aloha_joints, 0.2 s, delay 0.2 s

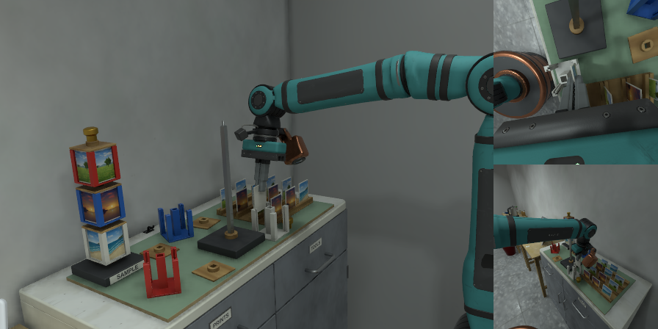R joints 22 -5 105 15 80 87, 590 -153 138, 10 24 -97, 93 -37 0, 1. Camera 311 1012 520, 25 -93 -26, -97 -24 -6
[0.386, -0.079, 1.834, 0.264, 1.391, 1.517, 0.01]

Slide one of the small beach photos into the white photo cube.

[0.386, -0.064, 1.925, 0.270, 1.289, 1.489, 0.00]
